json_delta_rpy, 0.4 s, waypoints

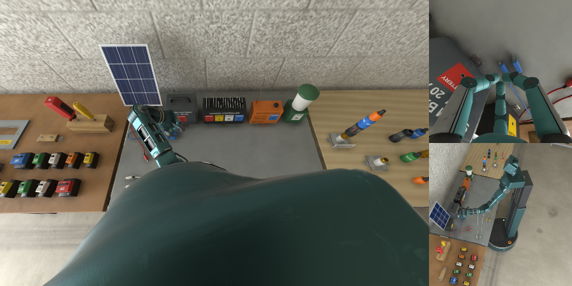R 560 -10 47, 16 -8 -98, -4 100 -9, 7, tips 0 -11 152, 10 6 153, -10 6 152. Base. Head -25 64. Camera 86 -26 752, 39 -18 -90, -42 -91 0

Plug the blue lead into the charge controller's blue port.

{"arm": {"position": {"x": -9.3, "y": 2.4, "z": 8.4}, "rotation": {"roll": 1.6, "pitch": 3.2, "yaw": 3.3}, "grip": 0.00, "thumb": {"thumb_x": 0.0, "thumb_y": 6.6, "thumb_z": -0.1}, "index": {"index_x": -6.2, "index_y": -4.3, "index_z": 0.2}, "middle": {"middle_x": 5.9, "middle_y": -3.1, "middle_z": 0.1}}}
